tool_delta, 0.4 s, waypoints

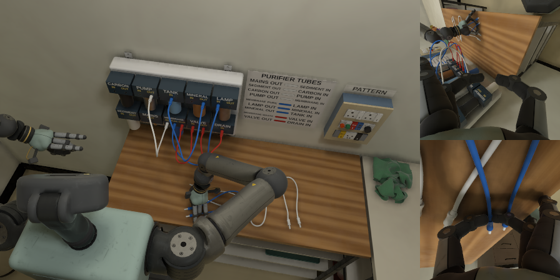R -50 1326 536, -19 96 -19, 35 -12 -93, 3, tips 0 -11 128, 23 88 140, 0 9 130, -23 82 144. L -496 1008 626, 71 71 2, -70 70 11, 18, tips 0 18 129, 23 -102 129, 0 -17 131, -23 -101 130. Base. Camera 1329, 1 83 56, 100 -2 0

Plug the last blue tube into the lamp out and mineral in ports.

R513518437501499501497t500515490i500488506m500474481r500498501 L495503511503506487510t500505500i500499500m500495500r500498499 B500500500
